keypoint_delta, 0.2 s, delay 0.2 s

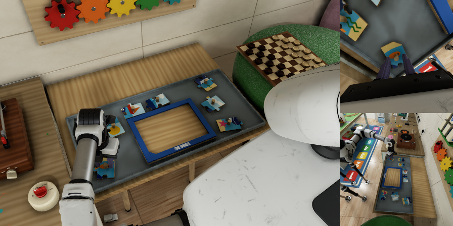R -197 872 520, 1 100 0, 99 -1 -12, 32. Base. Camera 1635, 1 76 65, 100 -2 0

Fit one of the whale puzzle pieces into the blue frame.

R500511500501499500501499500 B500500500
